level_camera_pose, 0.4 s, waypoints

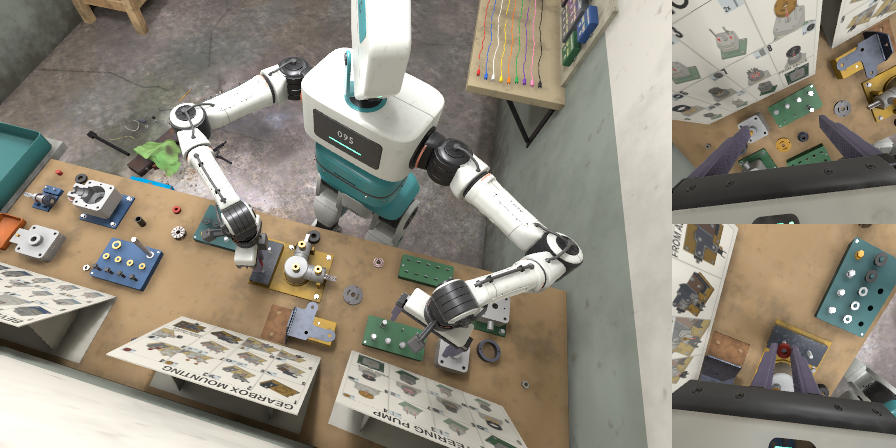R -199 981 398, 0 100 0, 2 0 100, 25. L 215 878 183, 0 100 0, -81 0 59, 128. Base. Camera 1090, 2 88 47, 100 -2 0
R450745349500600500502500600025 L554719296500600500419500559128 B500500500

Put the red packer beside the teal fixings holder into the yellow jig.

R451752350500600500502500600000
